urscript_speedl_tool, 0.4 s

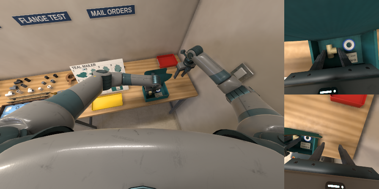R 315 661 515, -2 100 9, 96 0 26, 60. L 79 796 432, -4 98 20, 98 0 20, 53. Base. Head 1 63. Camera 831, 0 89 45, 100 0 0

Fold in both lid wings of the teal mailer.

speedl(in_tool([0.040, -0.174, -0.117, 0.04, -0.15, -0.89]), a=5) # right
rq_move(106) # right
speedl(in_tool([0.052, -0.039, -0.232, -0.05, -0.17, 0.51]), a=5) # left
rq_move(135) # left
set_base([0.000, 0.000, 0.000])
set_head([0.00, 0.00])
